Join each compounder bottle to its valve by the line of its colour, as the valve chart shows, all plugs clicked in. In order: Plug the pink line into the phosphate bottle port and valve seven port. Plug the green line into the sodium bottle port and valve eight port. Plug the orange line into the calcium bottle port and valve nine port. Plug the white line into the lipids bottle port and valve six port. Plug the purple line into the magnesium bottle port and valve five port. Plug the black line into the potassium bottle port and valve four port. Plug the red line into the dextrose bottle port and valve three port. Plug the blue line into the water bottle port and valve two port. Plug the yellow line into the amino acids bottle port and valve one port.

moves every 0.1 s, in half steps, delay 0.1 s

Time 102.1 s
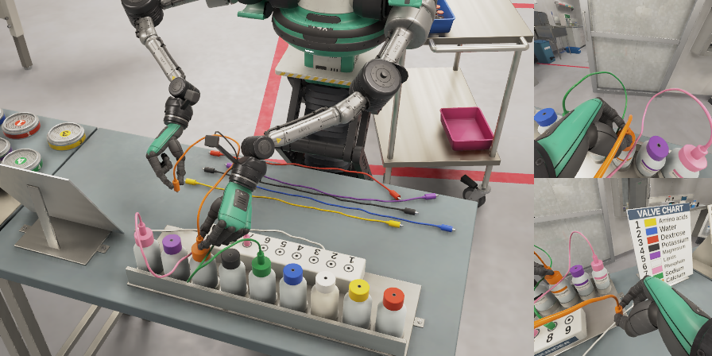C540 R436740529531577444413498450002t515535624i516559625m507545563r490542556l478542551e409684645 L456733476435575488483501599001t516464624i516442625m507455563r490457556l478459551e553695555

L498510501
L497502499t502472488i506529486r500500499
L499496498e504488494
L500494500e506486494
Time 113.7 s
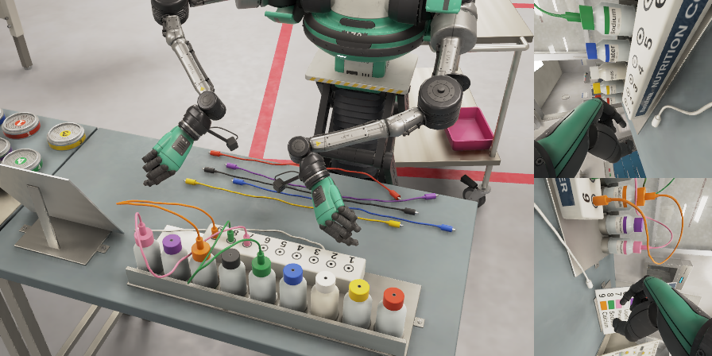C540 R422739534424564511485500401015t515526624i515568626m506543574r490540566l479539559e431673626 L538752495575565483522500598014t515474624i515433626m506457574r490460566l479461560e588700544

hold
hold
hold
R500504494 L506490511500508500500
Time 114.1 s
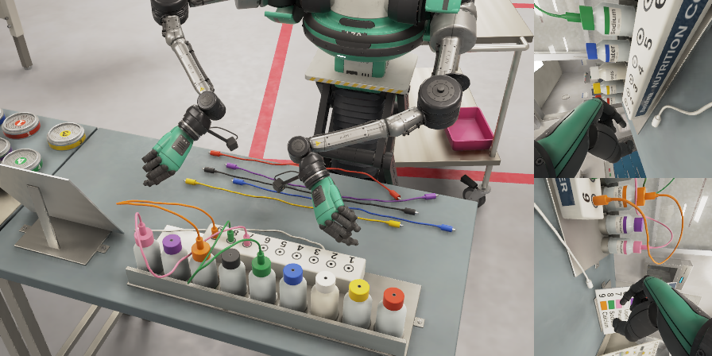C540 R421739535424564511485500401015t515526624i515568626m506543574r490540566l479539559e431673626 L537752495575564483522501598014t515474624i515433626m506457574r490460566l479461560e588700544

R497510486 L511478526500518500500
R492522477 L517460549500528500500
R489532468 L521452565500534500500
R487540464 L514470559500538500500
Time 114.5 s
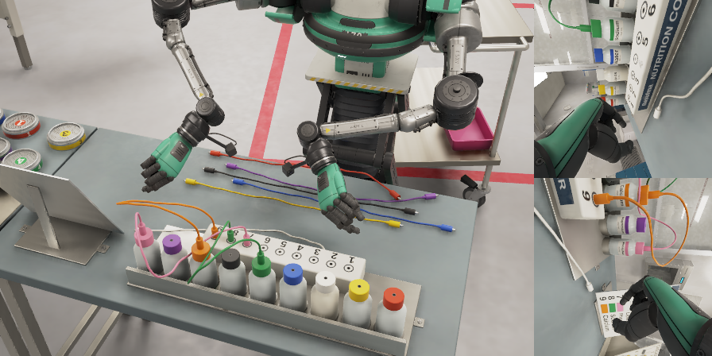C540 R420744530424564511485500401015t515526624i515568626m506543574r490540566l479539559e433675621 L540745503570565469539501592014t515474624i515433626m506457574r490460566l479461560e600698541

R487542462 L504500537502540499500
R487546464 L488536496501540497500e533496497
R488546466 L477562459501538497500e519500500
R490542472499500503500 L475566447502538499500e516504503
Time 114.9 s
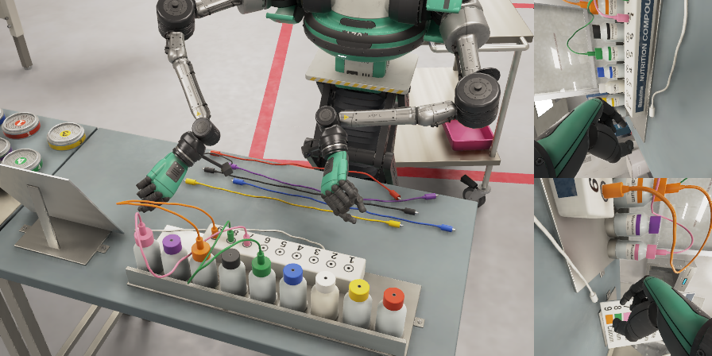C540 R417754522424564512485500401015t515526624i515568626m506543574r490540566l479539559e436680614 L537752502558564450566500575014t515474624i515433626m506457574r490460566l479461560e607697540

R493536479 L480558454501536502500e520504503
R498528488 L486542467501530502500
R499520496 L492532477500522500500
R499512498 L497518486500514500500
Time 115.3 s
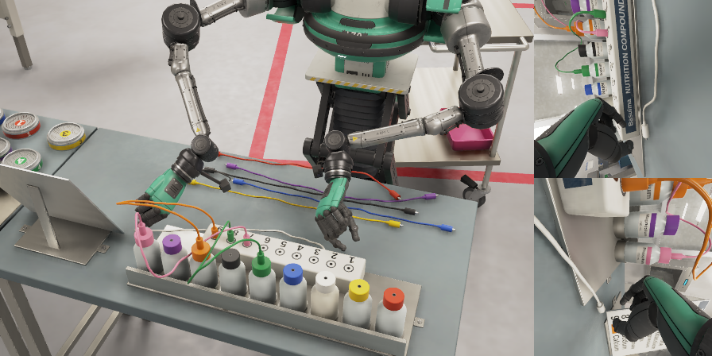C540 R416760520424563512485499401015t515526624i515568626m506543574r490540566l479539559e439683609 L534760496547564440579499561014t515474624i515433626m506457574r490460566l479461560e610698541

L498512494
hold
L500500500501502502500
L500498500
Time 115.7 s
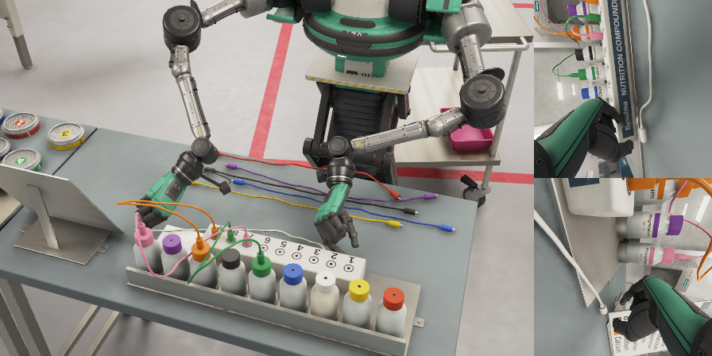C540 R416760520424564511485499401015t515526624i515568626m506543574r490540566l479539559e439683609 L534761495546565439580500560014t515474624i515433626m506457574r490460566l479461560e611698541

hold
L500500500
hold
R499508503500498500500 L500506500
R498522507500494500500 L500514500
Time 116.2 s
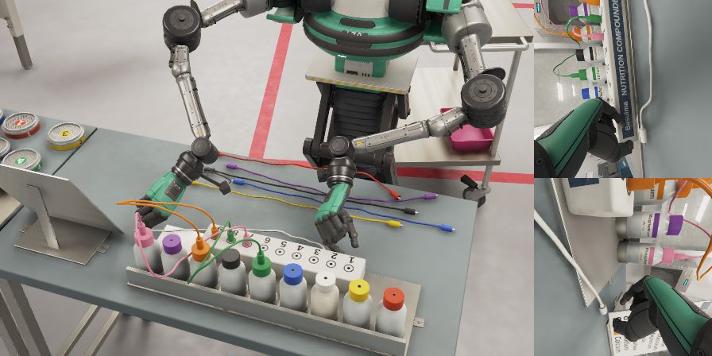C540 R416760520424564511485499401015t515526624i515568626m506543574r490540566l479539559e439684609 L534762495545565439580500559014t515474624i515433626m506457574r490460566l479461560e611699541

R497534510500492500500 L500522500
R498540505500490500500e503512501 L500526500497500499500
R499534503e505508496 L500522500
R500522500499496498500 L500514500
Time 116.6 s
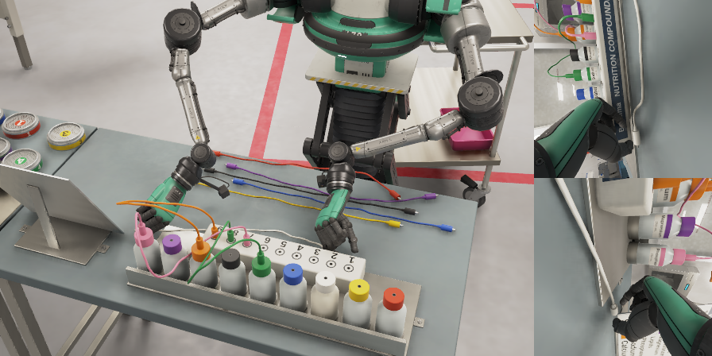C540 R415768521423564507491499400015t515526624i515568626m506543574r490540566l479539559e440686609 L534767495546564438580500560014t515474624i515433626m506457574r490460566l479461560e610701542

L502510499
R500502500 L503512501
L503514503
L503512508
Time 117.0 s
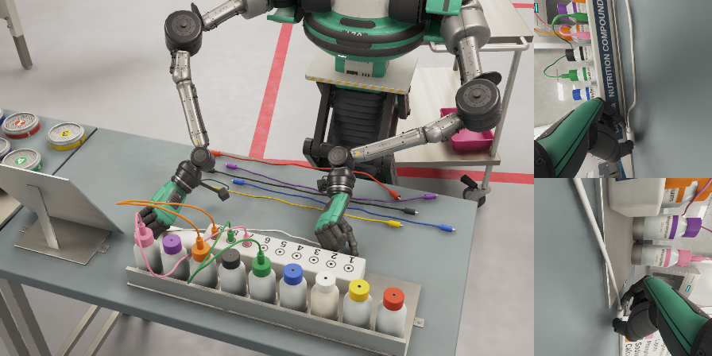C540 R416769521424564506492499400015t515526624i515568626m506543574r490540566l479539559e440687609 L534769495546564438580501560014t515474624i515433626m506457574r490460566l479461560e610702543

R500498500 L505512513
L508510523
L510510528i501503499
L511500526e508496499
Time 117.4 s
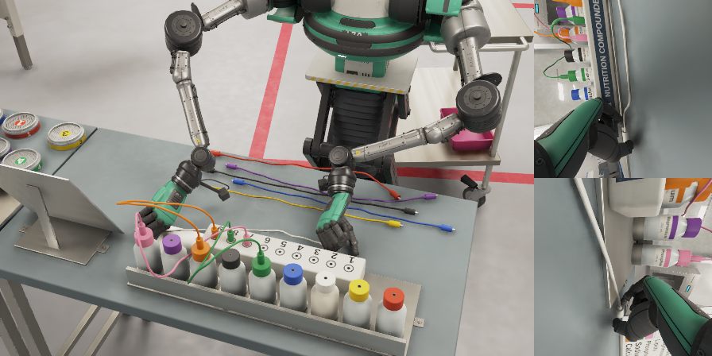C540 R416769520424564506492499400015t515526624i515568626m506543574r490540566l479539559e440687609 L535770499546564438580500559014t515474624i515433625m506457574r490460566l479461560e611703543

L512498528
L510498528
L505500520502484499500
L498500501500460500500i499499501
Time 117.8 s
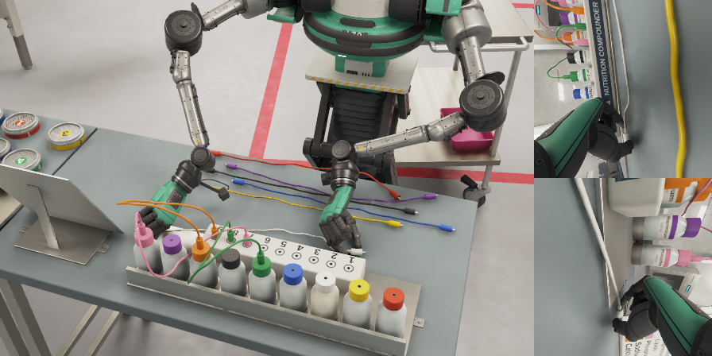C540 R416769521424564506492499400015t515526624i515568626m506543574r490540566l479539559e440686609 L537770504550564442576500565013t515474624i516434625m506457574r490460566l479461560e612703543

L493498487500438500500
L498500482500424500500
L502500482500420500500e398518523
L504500486500426500500
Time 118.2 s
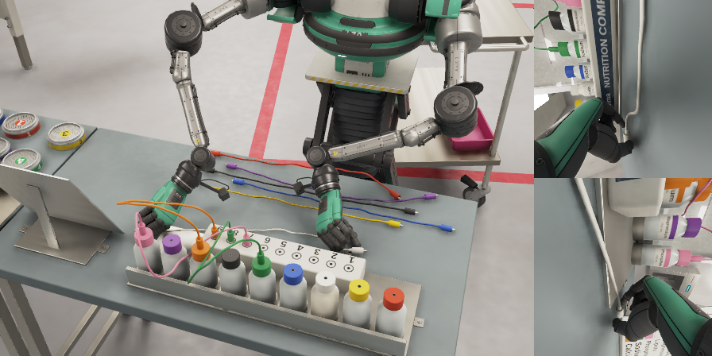C540 R415769520424564506492499400015t515526624i515568626m506543574r490540566l479539559e440687609 L538770501570564470539500592014t514474624i515432626m506457574r490460566l479461560e593709547

L504498492500446500500
L503498497500474500500
hold
hold
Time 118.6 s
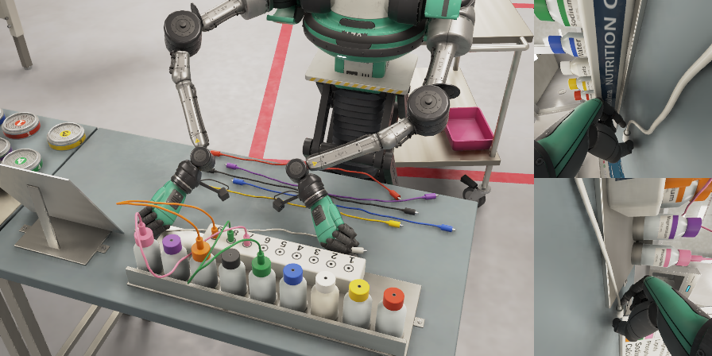C540 R415769520424564506492499400015t515526624i515568626m506543574r490540566l479539559e440687609 L538770501576564488516500599014t515474625i515432626m506457574r490460566l479461560e584710550

hold
R502500499t501504500i500495500 L502500499500498500500t501494500i501508500
R501500497 L503500501500496500500
R501500497t500504500i500494500 L503500501500496500500t500495500i501508499
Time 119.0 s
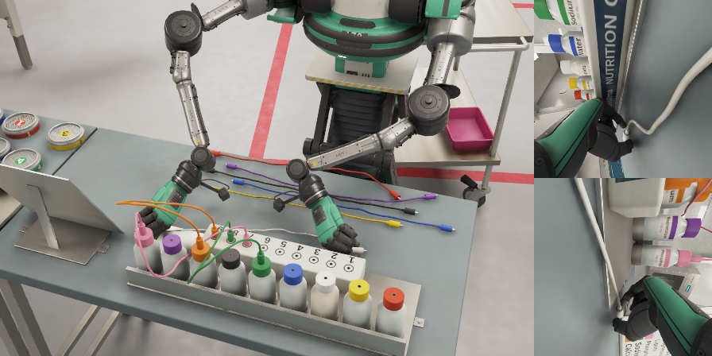C540 R416769520424564506492499400009t515530624i516564626m506543574r490540566l479539559e440687609 L539770501576564489514500599006t515469625i515439626m506457574r490460566l479461560e584710550

Rt500503500i500494500 Lt500495500i501508500
Rt500503500i500494500 Lt500495500i501507500
Rt500503500i501494500 Lt501497499i501504498
Rt500501500i501497500 Lt501491497i502509496m500500498r500500498l500500498
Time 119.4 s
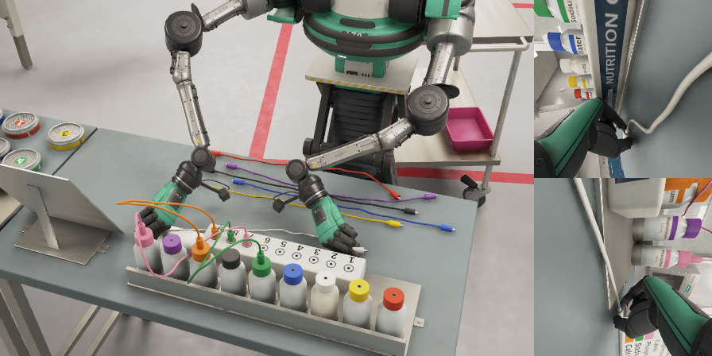C540 R416769520424564506492499400005t515532624i516559626m506543574r490540566l479539559e440687609 L539770501576564490514500599004t515468625i516442626m506457574r490460566l479461560e584710550

Rt500505499i501494498 Li501508496m500500497r500500497
Rt501510497i502489496m500500497r500500497l500500498 Lt500493498i501506498m500500497l501500497
Rt501508498i501492497l501500497 L500500500t500494498m500500497r500500497
R502492499t501510497i501491497m500500497r500500497 L498492501m500500497r500500497l501500497
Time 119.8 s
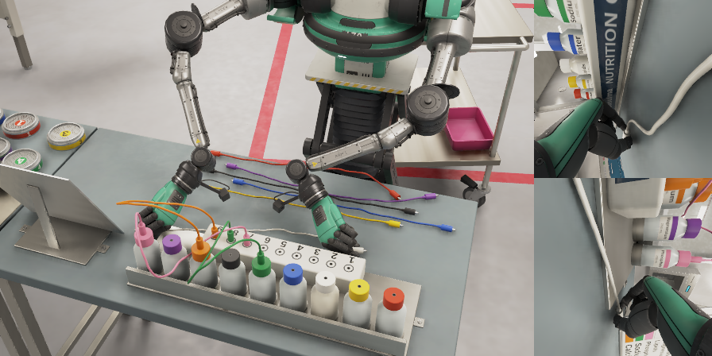C540 R416769520424564506492499400004t515532624i516557626m506543572r490540564l479539558e440687609 L539770501576564490514500599003t515467624i516442626m506457570r490460563l479461557e584710550

R504482499m500500497r500500497l501501497 L496484501m500500497r500500497
R506468498m500500497 L494468502m500500497r500500497l500500498
R508458499m500500497r500500497l500500498 L492458503
R509454497i502490497m500500497r500500497l500500498 L492452503m500499498r499499498l500499498
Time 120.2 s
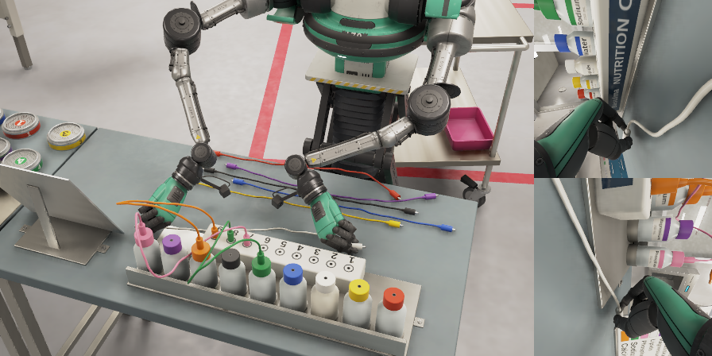C540 R417764520424564506492499400003t515533624i516557626m506544569r490540560l479540555e439684610 L538765501576564489514500599003t515467624i516442626m507456567r491460559l479461554e584708549

R508458497m500500497l500500498 L492458503
R506474498t501510497m500500497r500501498l500501498 L496474501
R502490499i501489496m500500497r499501498 L498490501m500500499r500498499l500499499
Rt501511497l500501499
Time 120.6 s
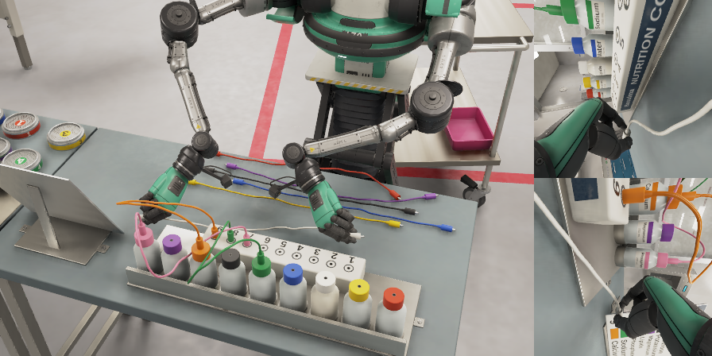C540 R418758519424564506492499400003t515533624i516557626m506544564r490541557l479540552e438682612 L537759502576564490514500599004t515467624i516442626m507456565r490458557l478459552e585706548

Rm500501498r499501499l500501499
Ri502488496
R510496499496502495500t502512497r500501499l500501499 L500496494496496508500
R522490496490508484500r500502499e499492498 L497490484491490518500
R545480495482514472500 L493480467485482531500
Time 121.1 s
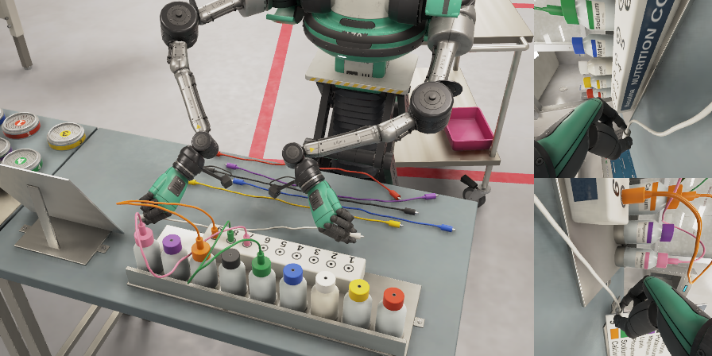C540 R419758519425566506490498400004t515533624i516557626m506545563r490542556l478542551e438681612 L536759501574567490512502599004t515467624i516442626m507456565r490458557l478459552e585706548

R567474491477520464500 L489470451480474539500
R584474492475522458500 L488462443477472544500
R588476492475524458500 L488458441476472547500t501493498i501507497e504480488
R590480492473524459500 L488454443476472547500i500506498m500500499
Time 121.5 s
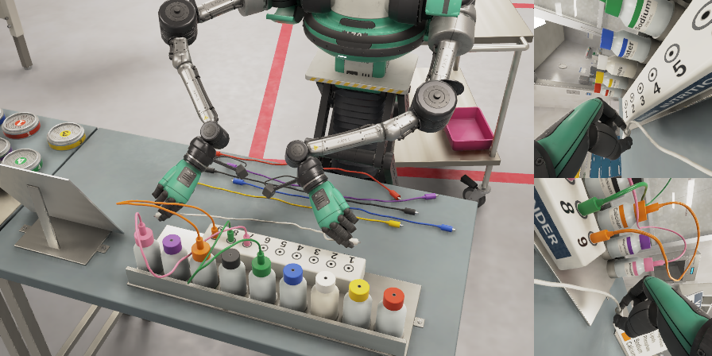C540 R434753517446584502475486404004t515533624i516557626m506545563r490543556l478542551e437681613 L533753491554584491492516598004t515467624i516442626m507456565r490458557l478459552e586703546

R593484493472524457500e503506497 L490450442476472547500t501494498
R593488493474522456500e504508494 L490450446478472546500i501506498
R591488494474522456500e504512494 L490450448478472546500
R592494495474524456500e506520494 L491450450476472547500
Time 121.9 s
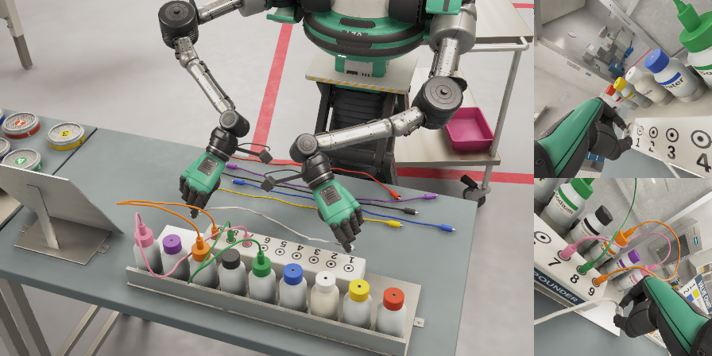C540 R454751515473596491454479414004t515533624i516557626m506545563r490543556l478542551e438683612 L529743479526595485465524591004t515468624i516442625m507456564r490458557l478459552e587700544

R592494495472524457500e508522493 L491448450475472545500t501492498
R594496495473522459500 L491446450475472545500t501493498
R593498493475522458500 L489450451478472546500t501492498
R592500491474522456500 L487456450478472546500t501491498i501508498
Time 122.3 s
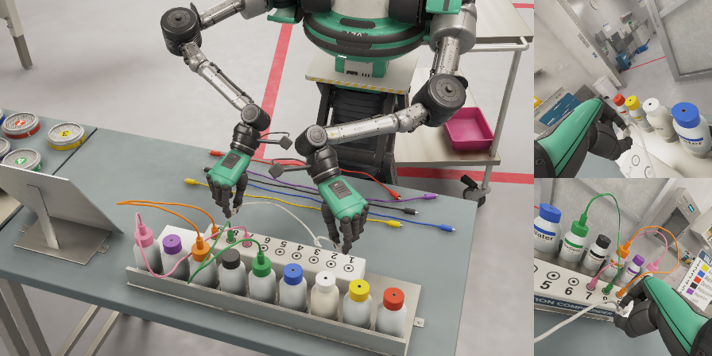C540 R474750514500597474435480427004t515533624i516557626m506545563r490543556l478542551e440689610 L526733468499596472440522577004t515468624i516442625m507456564r490458557l478459552e586697543

R590502490472524457500e522536484 L482462449476472547500t501493498i501506498
R581504489473522459500e522536484 L479480452477472544500t501492498i501508497r500500499
R567504487475522460500e521536488 L478498461479474541500t501490497i501510496m500500499l500500499
R548506485480518467500 L480512473482478534500t501488496i501511496r500499499
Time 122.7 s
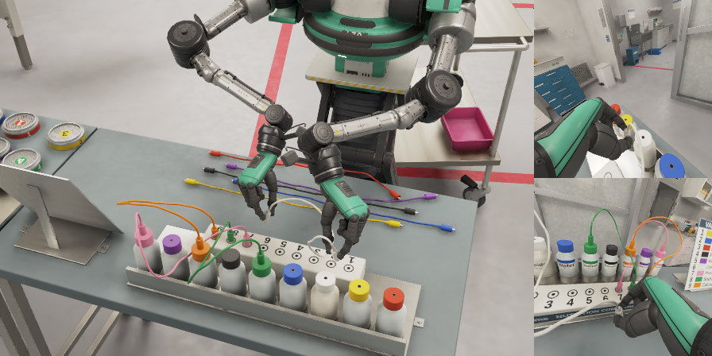C540 R493750511522586455419490442004t515533624i516557626m506545563r490543556l478542551e444696607 L522726457476586455421509560003t515467624i516442625m507456564r490458557l478459552e581696544

R530502483485512476500 L486514484486484526500t501487496i502512496
R514502486490508484500 L493512492491490516500t501491498i501508498m500499499l500499499
R506500492495504491500 L497506497494496508500t501494499i501506499l500499500
R501498496497502497500 L497502499498498505500i501506498m500500501r500500501l501500501
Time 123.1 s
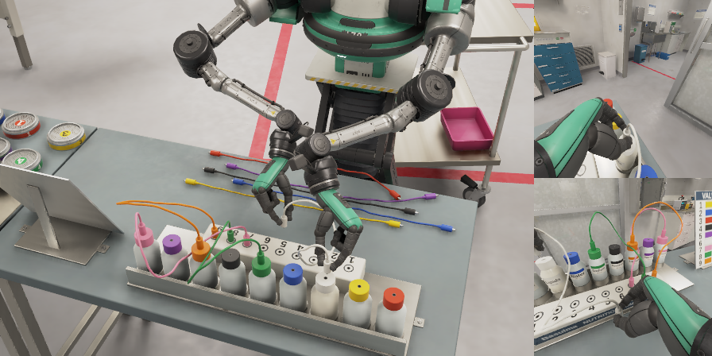C540 R499751507531577444414499449004t515533624i516557626m506545563r490543556l478542551e447700607 L519728453467577445414500551004t515467624i516442626m507455563r490457556l478458551e579697546

Lr500501501
L500500500500500500500
hold
hold
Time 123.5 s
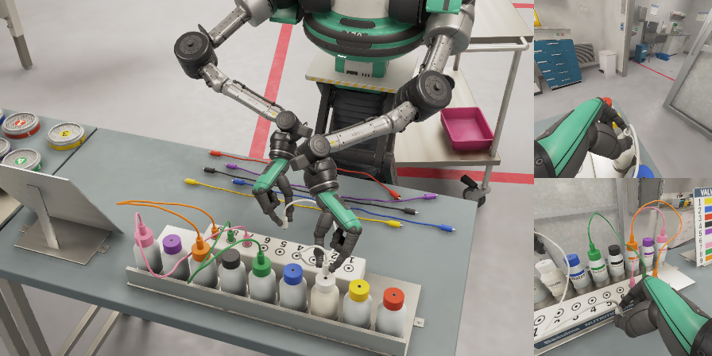C540 R499750507531576444414498450004t515533624i516557626m506545563r490543556l478542551e447700607 L518729453467576444414500551004t516467624i516442625m507455564r490458557l479459552e579697546

hold
hold
hold
L501500502504500501500
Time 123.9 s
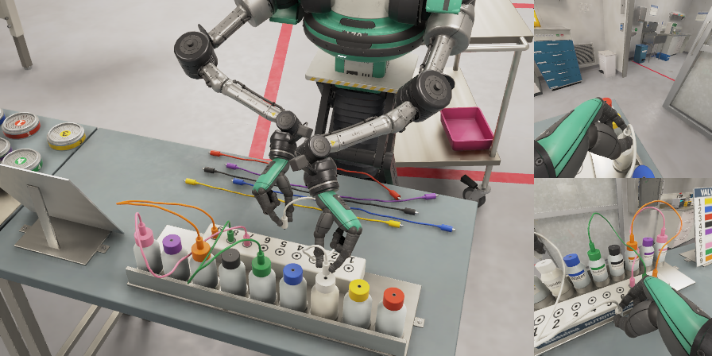C540 R499750507531576444414498450004t515533624i516557626m506545563r490543556l478542551e447700607 L518729453467576444414500551004t516467624i516442625m507455564r490458557l479459552e579697546

L500502500508500504500
L500502500510500505500
L502504499510500503500
L500504500
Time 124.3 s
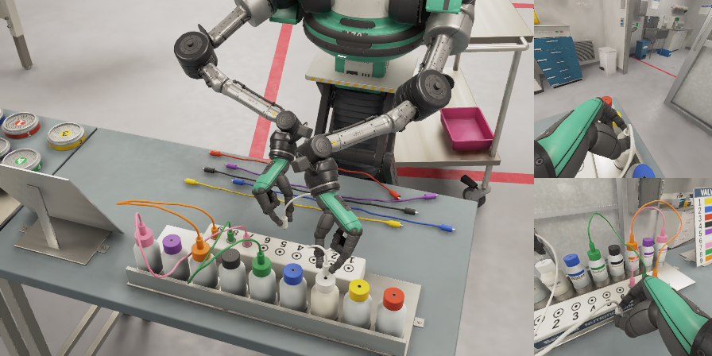C540 R498750507531576444414498450004t515533624i516557626m506545563r490543556l478542551e447700607 L519729453465579449414495550004t516467624i516442625m507455564r490458557l479459552e578696546

L500504500
L500504500
L500506500
L500506500
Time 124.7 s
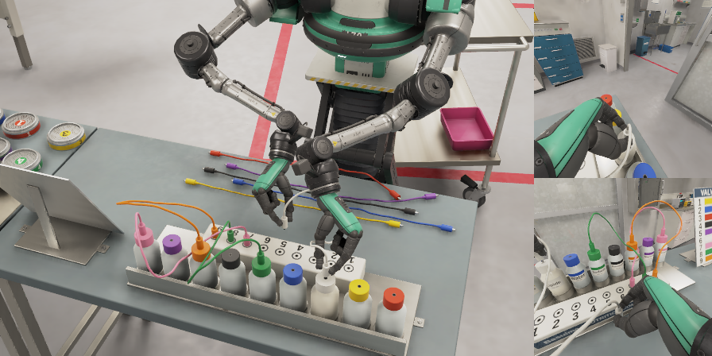C540 R498750507531576444414498450004t515533624i516557626m506545563r490543556l478542551e447700607 L519731453465579450414494550004t516467624i516442625m507455564r490458557l479459552e578696546

L501506502
hold
Lt500493498
Lt500491497i502509497
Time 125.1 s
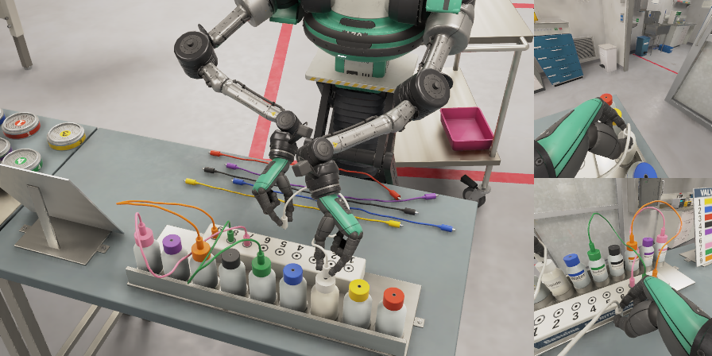C540 R499750507531576444414498450004t515533624i516557626m506545563r490543556l478542551e447700607 L519731453465579450414494550004t516467625i516442625m507455564r490458557l479459552e578696546

Lt500489497i502511497m500500499r500499499l500500499
Lt500488496i502512496
Lt500487496i501513495
Lt501485495i502515494
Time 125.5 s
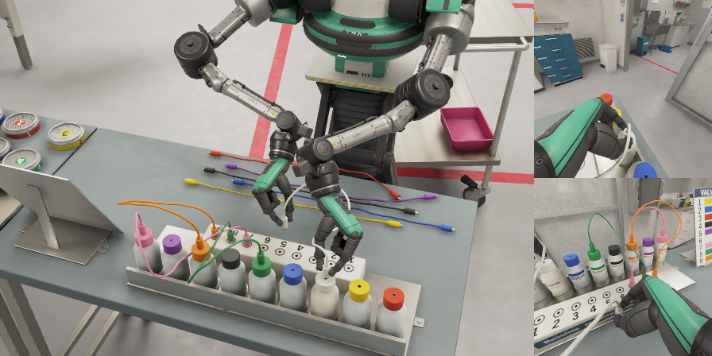C540 R499750507531576444414498450004t515533624i516557626m506545563r490543556l478542551e447700607 L519731453465579450414494550003t516467624i517443625m507455563r490457556l478459551e578696546

L499504498t502476491i504523490
L499508496t502472488i505527487
R500500500 L499512496t502471488
L499516498i505528486
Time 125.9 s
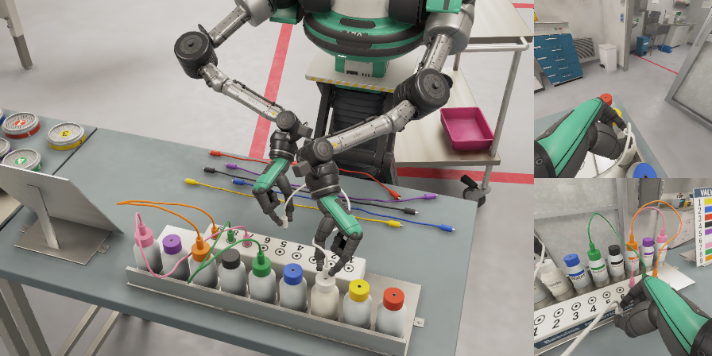C540 R499750507531576444414498450004t515533624i516557626m506545563r490543556l478542551e447700607 L518731453465579450414494551002t516466624i516443625m507455563r490457556l478459551e577696546

L500520500i505528486
L500524500
L500524500
L499522498
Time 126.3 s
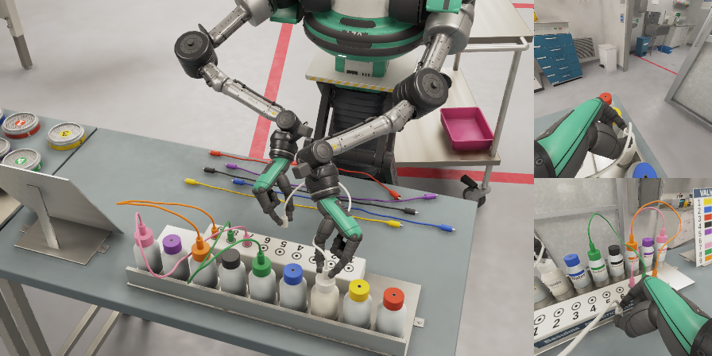C540 R499750507531576444414498450004t515533624i516557626m506545563r490543556l478542551e447700607 L518733453465579449414494551002t516466624i516443625m507455563r490457556l478459551e577696547

L499514498
L499506498
L501500497
L501494497
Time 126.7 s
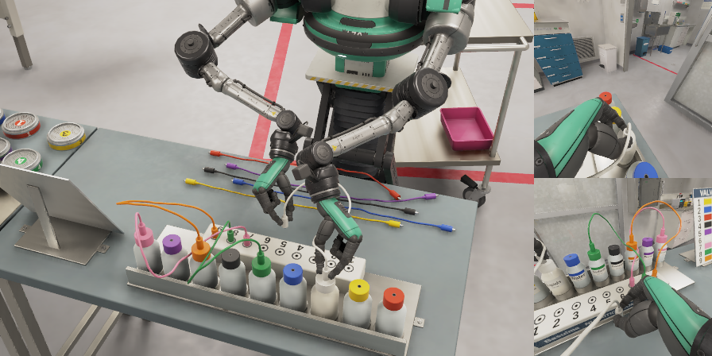C540 R499751507531576444414498450004t515533624i516557626m506545563r490543556l478542551e447700607 L518733453465579449414494550002t516466624i516443625m507455563r490457556l478459551e577696547

L501494497
L500494500
L500494500t503473489i505526488r499500499
Lt504470487i506528486
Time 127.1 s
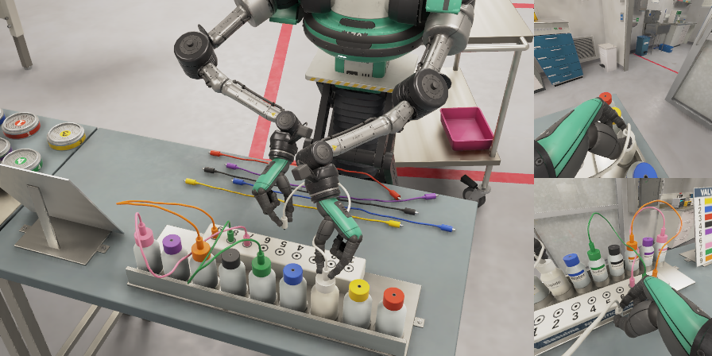C540 R498751507531576444414498450004t515533624i516557626m506545563r490543556l478542551e447700607 L518733453465579450414494550002t515466624i516443625m507455563r490457556l478459551e577696546

hold
Lt504473489i505525488r500500501
L500498500t502486495i502512495m500499503l500500503
L503498501t501502499i500495499m500501508r500502505l501502507
L503496503t500507500i499490500m499501510r500503508l500501505
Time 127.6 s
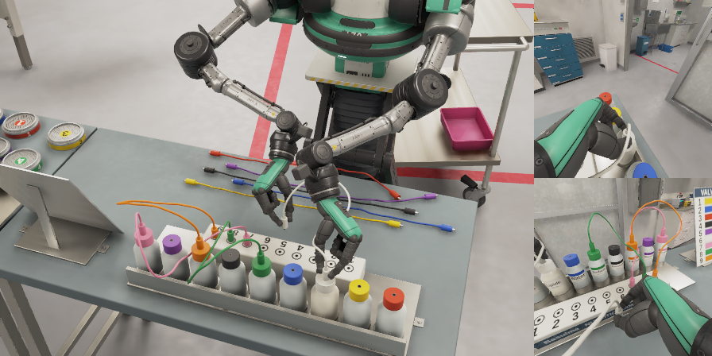C540 R498751507531576444414498450004t515533624i516557626m506545563r490543556l478542551e447700607 L518732453465579450414494550003t514467624i516443625m507455565r490457557l478459553e577696546

L507492508t501508500i499489500r500502507l500501503
L513488519t500507501i499492501m500501503r500501505l500500502
L519488523500504500500t500502500i499498500m500500501
L524490521498510501500
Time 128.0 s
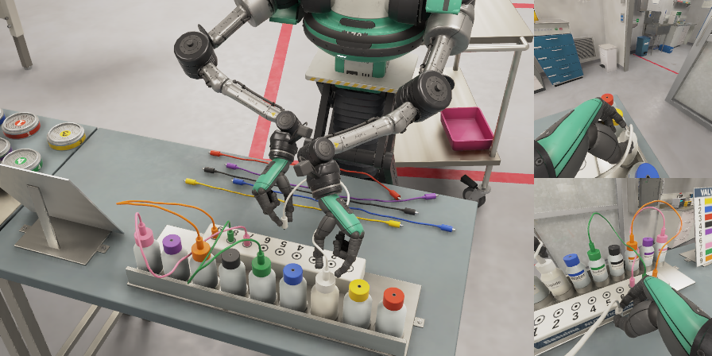C540 R498751507531576444414498450004t515533624i516557626m506545563r490543556l478542551e447700607 L520730455465579450414494551016t515475624i515432625m506457574r490460565l478460558e583699545

L535490522496520499500t500499500i500501500l501500501e583532490
L551488531491532499500e619538494
L564496543491542499500e644540505
L572508553493546498500l500501501e651534519
